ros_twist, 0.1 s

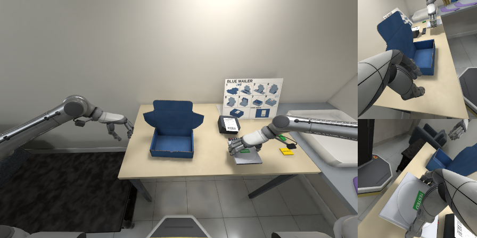R 462 -356 82, 0 -4 -100, -3 100 -4, 104, tips 7 -22 128, 25 124 127, 6 125 128, -11 125 124. L 495 274 179, -23 -12 -96, -46 89 0, 29, tips 15 -28 134, 25 -73 135, 7 -73 135, -11 -74 132. Base. Head 0 45. Camera 136 0 666, 71 0 -71, 0 -100 0

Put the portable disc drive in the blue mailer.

right_twist: {linear: {x: 0.033, y: 0.230, z: 0.041}, angular: {x: 0.00, y: 0.03, z: -0.03}}
right_gripper: {position: 0.104}
right_thumb: {thumb_x: 0.000, thumb_y: 0.000, thumb_z: 0.000}
right_index: {index_x: 0.000, index_y: 0.000, index_z: 0.000}
right_middle: {middle_x: 0.000, middle_y: 0.000, middle_z: 0.000}
right_ring: {ring_x: 0.000, ring_y: 0.000, ring_z: 0.000}
left_twist: {linear: {x: 0.000, y: 0.000, z: 0.000}, angular: {x: 0.00, y: 0.00, z: 0.00}}
left_gripper: {position: 0.029}
left_thumb: {thumb_x: 0.000, thumb_y: 0.000, thumb_z: 0.000}
left_index: {index_x: 0.000, index_y: 0.000, index_z: 0.000}
left_middle: {middle_x: 0.000, middle_y: 0.000, middle_z: 0.000}
left_ring: {ring_x: 0.000, ring_y: 0.000, ring_z: 0.000}
cmd_vel: {linear: {x: 0.000, y: 0.000}, angular: {z: 0.00}}
head: {pan: 0.00, tilt: 0.00}
